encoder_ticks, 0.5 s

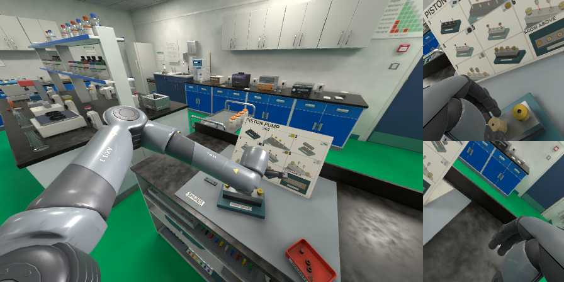R joints 36 126 -45 112 -76 41 -154, 489 -415 222, 0 1 -100, 97 -22 0, 56, tips 17 11 124, 27 83 125, 6 83 124, -16 83 121. L joints 94 54 -99 118 59 -70 105, 563 50 118, -9 -3 -100, -97 -20 10, 21, tips 17 -28 124, 25 -66 125, 6 -65 125, -13 -40 66. Torso joints 605. Base. Camera 132 36 583, 78 34 -52, 40 -92 0
2454,3477,1541,3322,1178,2516,298,56,17,11,124,27,83,125,6,83,124,-16,83,121,3123,2667,922,3393,2724,1252,3241,21,17,-28,124,25,-66,125,6,-65,125,-13,-40,66,605,0,0,2048

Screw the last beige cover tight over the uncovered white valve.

2455,3479,1540,3323,1180,2516,297,56,17,11,124,27,82,125,6,83,124,-15,84,121,3124,2572,954,3321,2824,1058,3520,0,17,-38,122,25,-58,124,6,-58,123,-13,-40,65,605,0,0,2048
